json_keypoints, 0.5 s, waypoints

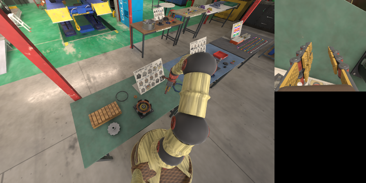R 521 -290 144, 0 1 -100, -69 72 1, 38. Base. Camera 49 167 932, 57 -16 -81, -27 -96 0
{"arm": {"points": [521.2, -291.6, 263.5, 540.8, -311.1, 143.1, 500.5, -269.0, 143.9]}, "base": [0.0, 0.0, 0.000]}

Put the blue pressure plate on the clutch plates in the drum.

{"arm": {"points": [536.5, -388.3, 253.7, 564.1, -394.8, 133.6, 507.4, -381.4, 133.9]}, "base": [0.0, -0.2, 0.000]}
